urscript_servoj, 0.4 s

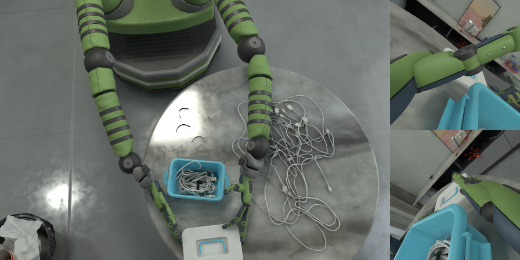R joints -5 88 7 26 68 25 -16, 956 94 499, 17 96 -23, 97 -20 -13, 31, tips 63 122 85, 27 162 112, 4 175 118. L joints 26 89 77 35 124 -25 -150, 985 183 487, 33 -85 -42, -92 -39 6, 104, tips 144 -20 46, 24 -104 146, 5 -173 120. Torso joints 19. Camera 1185 121 1777, -36 1 -93, 9 100 -3
servoj([-0.0943, 1.5367, 0.1156, 0.4481, 1.1817, 0.4327, -0.2708]) # right
rq_move(188) # right
set_thumb([0.063, 0.122, 0.085]) # right
set_index([0.027, 0.162, 0.112]) # right
set_middle([0.004, 0.175, 0.118]) # right
servoj([0.4470, 1.5528, 1.3440, 0.6076, 2.1685, -0.4436, -2.6100]) # left
rq_move(31) # left
set_thumb([0.144, -0.020, 0.046]) # left
set_index([0.024, -0.104, 0.146]) # left
set_middle([0.005, -0.173, 0.120]) # left
set_torso([0.019])

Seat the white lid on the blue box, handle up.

servoj([-0.0959, 1.5413, 0.1050, 0.4382, 1.1726, 0.4546, -0.2471]) # right
rq_move(193) # right
set_thumb([0.063, 0.122, 0.084]) # right
set_index([0.028, 0.162, 0.112]) # right
set_middle([0.002, 0.170, 0.124]) # right
servoj([0.4385, 1.5589, 1.3583, 0.5890, 2.1787, -0.4707, -2.6313]) # left
rq_move(18) # left
set_thumb([0.144, -0.020, 0.045]) # left
set_index([0.019, -0.117, 0.140]) # left
set_middle([0.003, -0.178, 0.113]) # left
